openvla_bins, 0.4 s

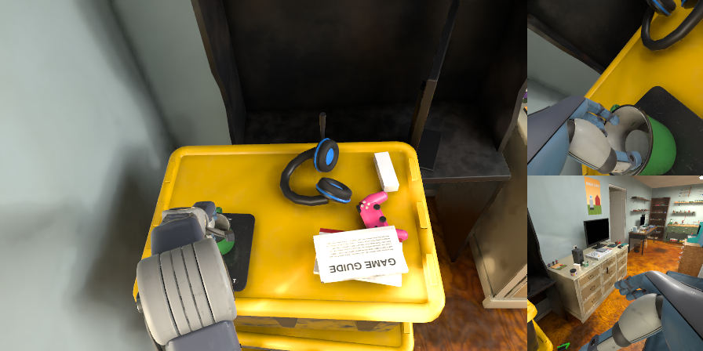R 287 519 273, 1 -22 98, 98 -18 -5, 81, tips 13 -10 103, 18 89 104, 3 90 105, -11 90 102. L -125 128 982, 11 60 79, -1 80 -60, 29, tips 12 -10 105, 13 -68 105, 5 -36 57, -8 -35 51. Camera 1963, -12 -60 -79

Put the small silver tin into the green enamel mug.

128 128 128 128 128 128 255 128 128 128 128 128 128 128 128 128 128 128 128 116 116 86 128 128 128 145 128 138 128 128 117 128 128 128 131 128 129 131
